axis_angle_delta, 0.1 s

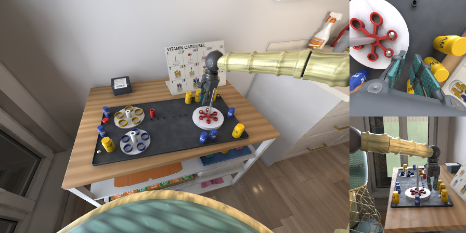R 788 36 864, -1 4 -100, 79 62 1, 21. Camera 128 23 1372, 67 20 -71, 29 -96 0

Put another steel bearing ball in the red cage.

position: 0.8 -0.1 0.0; rotation: 0.13 -0.14 0.98 8.7
